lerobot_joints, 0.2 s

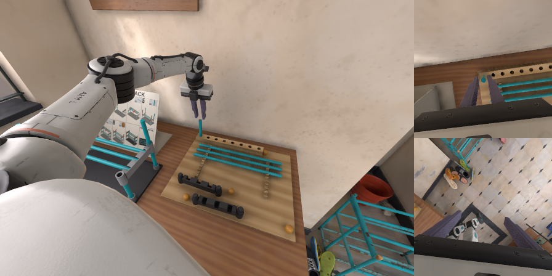R joints 30 107 -18 123 -70 93 -118, 300 -420 266, 0 0 -100, -57 -82 0, 128. L joints 96 46 -108 44 99 -72 18, 626 509 158, 20 7 -98, 36 -93 0, 27. Torso joints 396. Base. Head 40 40. Camera 135 55 575, 59 49 -64, 64 -77 0
{"right_j1.pos": 29.9, "right_j2.pos": 106.9, "right_j3.pos": -17.5, "right_j4.pos": 123.4, "right_j5.pos": -70.4, "right_j6.pos": 92.6, "right_j7.pos": -118.2, "right_grip.pos": 100, "left_j1.pos": 96.2, "left_j2.pos": 46.1, "left_j3.pos": -108.3, "left_j4.pos": 43.7, "left_j5.pos": 99.3, "left_j6.pos": -72.0, "left_j7.pos": 17.8, "left_grip.pos": 21, "t1.pos": 396.2, "forward.pos": 0.0, "left.pos": 0.0, "turn_left.pos": 0.0, "pan.pos": 40.0, "tilt.pos": 39.9}

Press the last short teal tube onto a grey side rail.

{"right_j1.pos": 29.7, "right_j2.pos": 106.9, "right_j3.pos": -17.1, "right_j4.pos": 123.3, "right_j5.pos": -70.2, "right_j6.pos": 92.9, "right_j7.pos": -118.2, "right_grip.pos": 100, "left_j1.pos": 95.3, "left_j2.pos": 45.6, "left_j3.pos": -111.5, "left_j4.pos": 43.4, "left_j5.pos": 101.9, "left_j6.pos": -68.9, "left_j7.pos": 17.7, "left_grip.pos": 21, "t1.pos": 394.6, "forward.pos": 0.0, "left.pos": 0.0, "turn_left.pos": 0.0, "pan.pos": 39.9, "tilt.pos": 39.9}
